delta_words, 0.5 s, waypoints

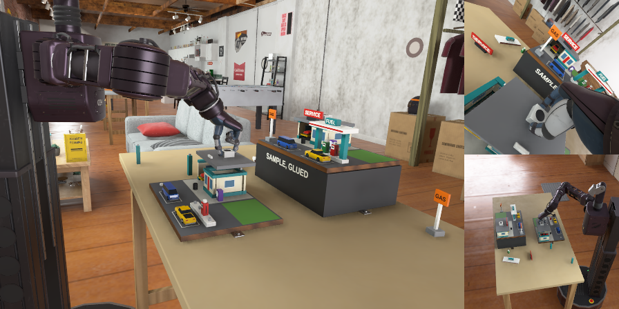R -5 213 873, 0 100 0, 91 0 41, 15, tips 13 20 104, 12 57 105, 5 38 52, -8 36 47, -18 35 43. Base. Camera 1187, 1 25 97, 100 -3 0

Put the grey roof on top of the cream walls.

R left 14 down 8 away 30 tipaway 0 close 14t501517495i503482495m500500501r500500500l500500500 B500500500
